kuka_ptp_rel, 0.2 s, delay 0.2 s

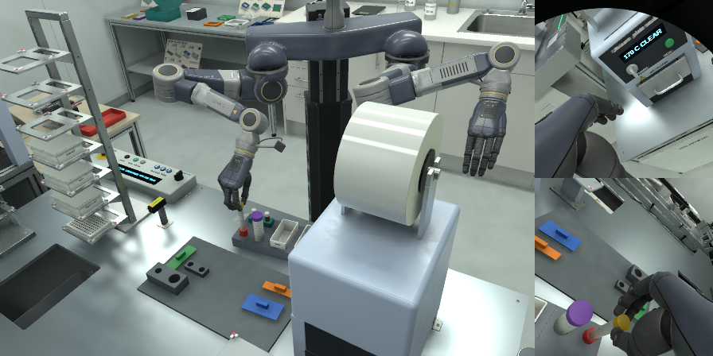R joints 81 97 -104 136 44 -78 98, 369 -319 148, 2 -4 -100, 83 -56 4, 14, tips 15 33 124, 23 61 124, 5 62 125, -10 43 56, -22 42 50. L joints -28 99 69 103 -65 -116 -94, 462 269 305, 0 0 -100, -87 50 0, 96, tips 15 12 123, 21 -106 124, 4 -106 125, -13 -107 122, -28 -104 102. Torso joints 564. Base. Camera 1340 -207 898, -82 -2 -57, 3 100 -8

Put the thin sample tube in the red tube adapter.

R: PTP_REL {A1 -0.23, A2 -0.79, A3 -1.16, A4 -0.13, A5 -1.39, A6 -0.04, A7 0.45}
R: GRIP(0.0)
L: PTP_REL {A1 0.00, A2 0.05, A3 -0.06, A4 -0.03, A5 -0.04, A6 -0.03, A7 0.03}
